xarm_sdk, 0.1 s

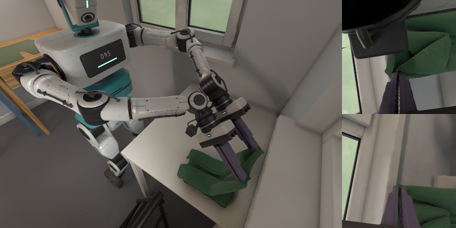R 785 -73 1033, 80 -27 -54, -56 0 -83, 5. L 787 56 1033, 81 -18 -55, -56 1 -83, 4. Base. Camera 734 -354 1507, -41 57 -72, 82 58 -1
right.set_servo_cartesian([785.3, -73.2, 1032.6, -123.0, -8.5, -103.0])
right.set_gripper_position(30)
left.set_servo_cartesian([786.6, 56.0, 1032.6, -123.7, -5.5, -99.1])
left.set_gripper_position(25)
base.move(0.0, 0.0, 0.0)

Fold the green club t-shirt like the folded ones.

right.set_servo_cartesian([789.2, -72.7, 1045.5, -123.0, -8.4, -103.1])
right.set_gripper_position(0)
left.set_servo_cartesian([790.6, 56.4, 1046.6, -123.7, -5.5, -99.1])
left.set_gripper_position(0)
